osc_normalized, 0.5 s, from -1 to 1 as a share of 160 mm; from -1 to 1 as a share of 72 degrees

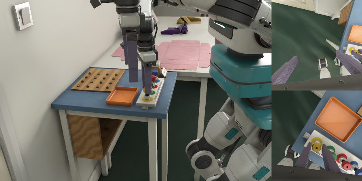R 400 -76 68, 0 0 -100, 8 -100 0, 35. L 481 166 258, 0 0 -100, 0 -100 0, 128. Base. Camera 544 917 561, -9 -89 -45, -99 12 -4

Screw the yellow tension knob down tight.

[0.000, 0.000, 0.000, -0.002, 0.000, -0.077, 0.67, 0.000, 0.000, 0.000, 0.000, 0.000, 0.000, -1.00, 0.000, 0.000, 0.000]
